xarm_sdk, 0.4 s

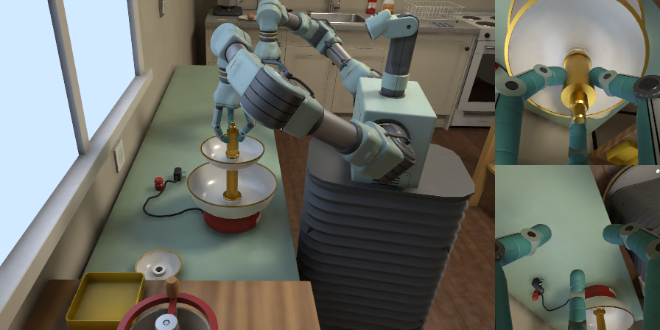R 406 -305 264, 0 0 -100, -72 70 0, 59, tips 0 -38 146, 32 19 146, -33 19 146. L 427 153 267, -3 0 -100, -98 20 2, 26, tips 0 22 146, 18 -10 146, -18 -10 146. Base. Camera 223 1095 733, 15 -85 -50, -98 -19 3
right.set_servo_cartesian([406.4, -305.3, 263.9, 179.8, 0.0, -134.1])
right.set_gripper_position(355)
right.move_thumb(0.0, -37.9, 146.4)
right.move_index(32.2, 18.5, 146.4)
right.move_middle(-32.8, 18.9, 146.3)
left.set_servo_cartesian([427.0, 153.1, 266.8, 178.6, -0.3, -101.6])
left.set_gripper_position(156)
left.move_thumb(0.0, 21.6, 145.6)
left.move_index(18.0, -10.0, 145.9)
left.move_middle(-18.5, -9.6, 145.6)
base.move(0.0, 0.0, 0.0)

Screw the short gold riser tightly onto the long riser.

right.set_servo_cartesian([406.4, -304.9, 264.0, 179.8, 0.0, -134.1])
right.set_gripper_position(353)
right.move_thumb(0.0, -37.4, 146.4)
right.move_index(32.4, 18.5, 146.4)
right.move_middle(-33.1, 19.2, 146.3)
left.set_servo_cartesian([426.8, 152.9, 266.4, 178.5, -0.2, -99.2])
left.set_gripper_position(174)
left.move_thumb(0.0, 24.4, 145.8)
left.move_index(20.1, -11.0, 146.1)
left.move_middle(-20.1, -11.1, 145.8)
base.move(0.0, -0.3, 0.0)
